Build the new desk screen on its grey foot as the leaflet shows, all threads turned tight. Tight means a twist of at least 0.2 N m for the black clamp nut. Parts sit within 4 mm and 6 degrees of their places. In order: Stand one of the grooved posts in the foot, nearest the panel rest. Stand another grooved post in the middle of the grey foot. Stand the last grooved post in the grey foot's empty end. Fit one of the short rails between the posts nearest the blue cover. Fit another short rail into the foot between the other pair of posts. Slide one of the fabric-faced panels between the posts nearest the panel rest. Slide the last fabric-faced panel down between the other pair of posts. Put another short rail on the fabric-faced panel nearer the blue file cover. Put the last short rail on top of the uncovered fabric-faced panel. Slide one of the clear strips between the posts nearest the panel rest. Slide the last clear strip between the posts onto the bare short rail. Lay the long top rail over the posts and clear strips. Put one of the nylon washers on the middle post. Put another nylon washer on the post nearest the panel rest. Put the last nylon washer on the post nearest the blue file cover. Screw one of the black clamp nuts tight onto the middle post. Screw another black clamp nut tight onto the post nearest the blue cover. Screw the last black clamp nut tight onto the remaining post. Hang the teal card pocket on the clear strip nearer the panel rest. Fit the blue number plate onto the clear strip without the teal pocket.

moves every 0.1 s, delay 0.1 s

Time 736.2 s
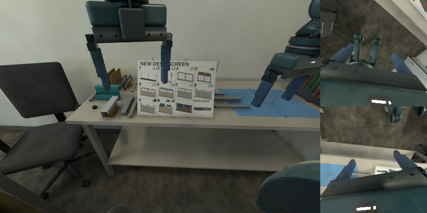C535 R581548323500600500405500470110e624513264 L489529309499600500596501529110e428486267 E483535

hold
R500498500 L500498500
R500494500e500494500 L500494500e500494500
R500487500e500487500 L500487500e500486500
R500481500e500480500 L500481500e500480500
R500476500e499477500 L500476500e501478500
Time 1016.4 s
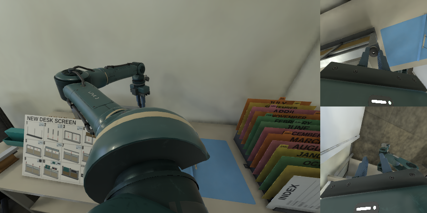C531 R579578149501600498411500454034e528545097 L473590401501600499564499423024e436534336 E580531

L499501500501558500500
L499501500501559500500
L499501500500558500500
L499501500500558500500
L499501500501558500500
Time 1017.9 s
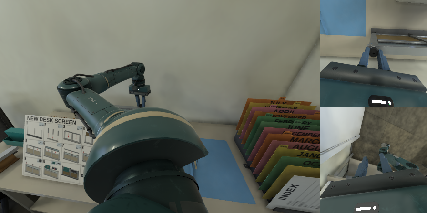C531 R579578149501600498411500454034e528545097 L473590401501600499405501532024e436539336 E580531

hold
L499501500500488500510
L499501500500475500500
L500501500500460500500
L501500500499449500500
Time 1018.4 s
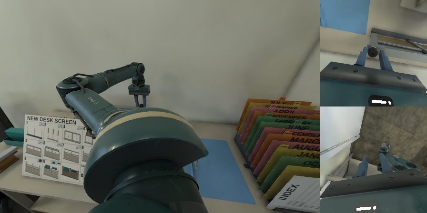C531 R579578149501600498411500454034e529545097 L473591401501600499400501501034e436539335 E580531

L501500500499443500500
L501500500500442501500
L500500500500442501500
L500500500499442500500e500500500
L500500500499443500500
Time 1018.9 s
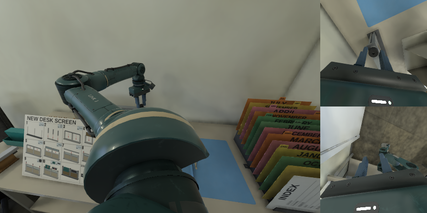C531 R579578149501600498411500454034e529545097 L473591401501600499439500421034e436536335 E580531

L500500500500442500500
L500500500500441501500
L500500500500442500500
L500500500499442500500
L500500500499442500500
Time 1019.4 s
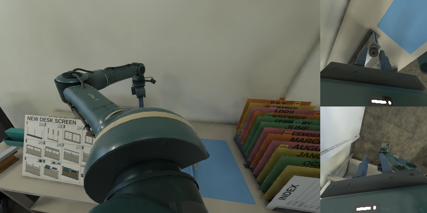C531 R579578149501600498411500454034e528545097 L473591401501600500536499407034e436535335 E580531

L500500500499442500500
L500500500500442501500
L500500500500443501500
L501499500500443500500e501496500
L500500500500442500500
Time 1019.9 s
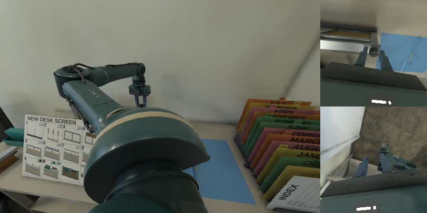C531 R579578149501600498411500454034e528545097 L473591401500600499599500483034e437531335 E580531

L500500499499441500500
L500500499499443500500
L500500500500443500500
L500500500500442500500
L500500500500442500500
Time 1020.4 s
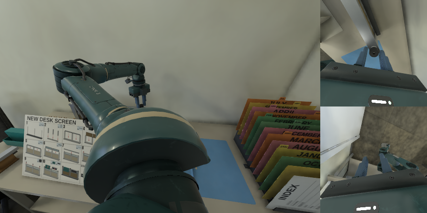C531 R579578149501600498411500454034e529545097 L473591401501600499564501577034e438527335 E580531

L500500500500443500500
L500500500500442500500e503492500
L500499500499442500500
L500499500499443500500
L500500500500454500500
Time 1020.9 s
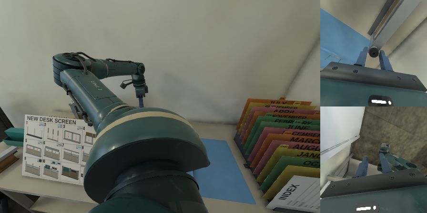C531 R579578149501600498411500454034e529545097 L473590401501600499467502594034e439522335 E580531

L500500500500468501486
L500500500500493500500
L500500500500517500500
L501500500500538500500
L501500499500551500500
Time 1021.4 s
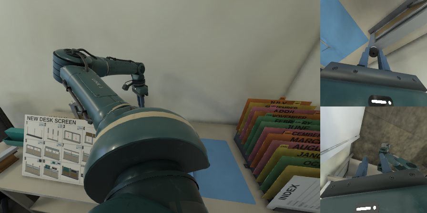C531 R579578149501600498411500454034e529545097 L473590401500600499450501587025e440520335 E580531

L501500499500557499493
L501500499500559499504
L501500499500558499500
L501500499500558500500e495513499
L501500498500558500500
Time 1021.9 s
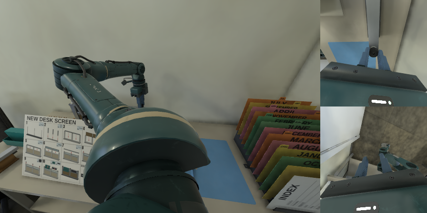C531 R579578149501600498411500454034e529545097 L473590401500600499556500583024e438526335 E580531

L500500498500558500500
L500501498500559499500
L500501498500559500500
L499501499500558500500
L500501499500559500500
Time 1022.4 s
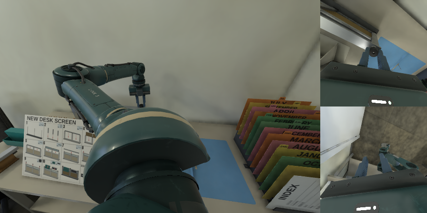C531 R579578149501600498411500454034e529545097 L473590401501600500600499505024e437530335 E580531

L500501499500558500500
L500501499500557500500
L500501499500557500500
L500501499500558500500
L500501499500558500500
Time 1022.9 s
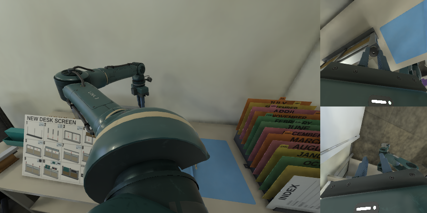C531 R579578149501600498411500454034e529545097 L473590401500600499546499411024e436534335 E580531

L500501499500558500500e499509501
L500501499500558499500
L500501499500558499500
L500501499500557500500
L500500499500558500500
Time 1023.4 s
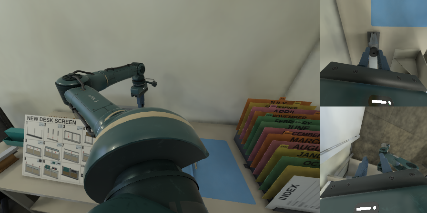C531 R579578149501600498411500454034e529545097 L473590401501600499447500415024e436537336 E580531

L500500498500559499500
L500500498500559499500
L500500498500558499500
L500500498500555499500
L500500498500546499500
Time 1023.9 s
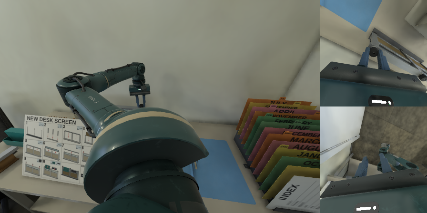C531 R579578149501600498411500454034e529545097 L473590401500600499400500492024e436538336 E580531

L500500498500534499500
L500500498500519499500
hold
hold
hold
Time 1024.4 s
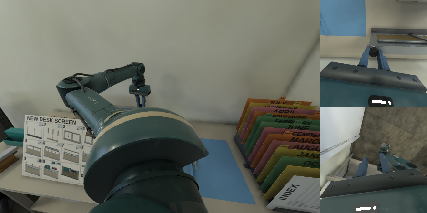C531 R579578149501600498411500454034e529545097 L473590401501600499406501533024e436539336 E580531

L500500500500500500500
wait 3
L500500499500488500510
L499500498499474500500
L499500498499459500500
L499500500500449500500
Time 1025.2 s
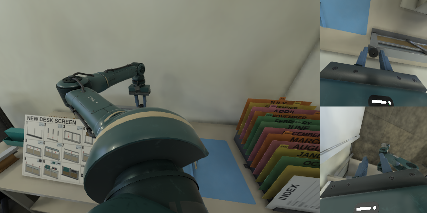C531 R579578149501600498411500454034e529545097 L473590401501600499401501510034e436538336 E580531

L500500501500444501500
L500500500499443501500
L501500500499442500500
L500500500500441500500e500499500
L499500500500442501500
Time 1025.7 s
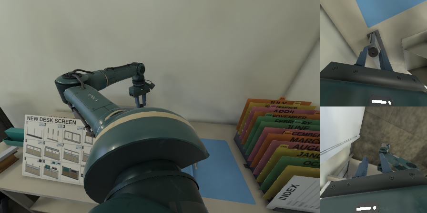C531 R579578149501600498411500454034e529545097 L473590401501600499438500421034e436536335 E580531

L500500500500442501500
L500500500500442500500
L500500500500443500500
L500500500499443500500
L500500500499442500500
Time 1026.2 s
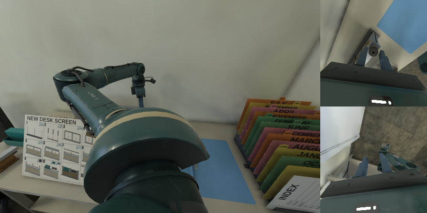C531 R579578149501600498411500454034e529545097 L473590401501600499546499411034e436533335 E580531

L500500500499442500500
L500500500500442500500
L500500500500442501500
L500500500499441501500
L500500500500441500500e501496500
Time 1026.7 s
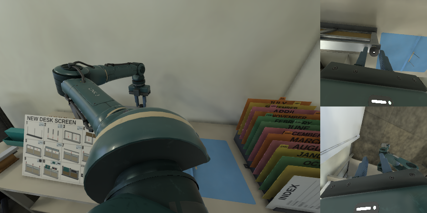C531 R579578149501600498411500454034e529545097 L473590401500600499599500484034e437529335 E580531

L500500500500442500500
L500500500500443500500
L500500500500442500500
L501500500500442500500
L500499500499442500500
